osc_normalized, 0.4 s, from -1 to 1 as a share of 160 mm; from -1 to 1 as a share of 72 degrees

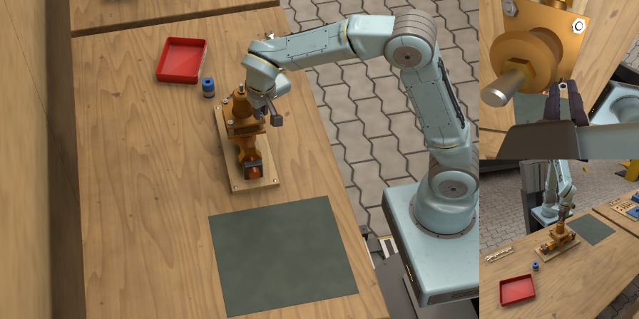R 487 -210 164, 6 -12 -99, -91 -42 0, 12. Base. Camera 693 1013 1480, -8 -64 -77, -98 18 -5

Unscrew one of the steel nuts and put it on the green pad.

[-0.010, 0.002, 0.000, -0.002, 0.003, 0.240, 0.93, 0.000, 0.000, 0.000]
